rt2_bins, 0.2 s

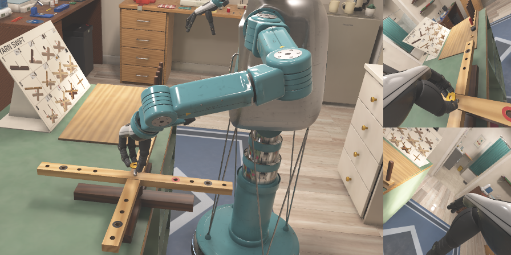R 349 -419 1016, 0 0 -100, 100 0 0, 96, tips 15 -12 123, 21 106 124, 4 106 125. L 327 573 914, -1 0 -100, -80 60 0, 18, tips 16 -30 125, 24 -62 126, 7 -62 125. Base. Camera 75 1348 1436, 14 -88 -46, -98 -19 8

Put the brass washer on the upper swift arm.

0 128 128 128 128 128 128 0 128 128 128 128 128 128 128 128 128 128 128 121 128 128 128 247 128 128 128 128 128 128 128 128 128 128 128 128
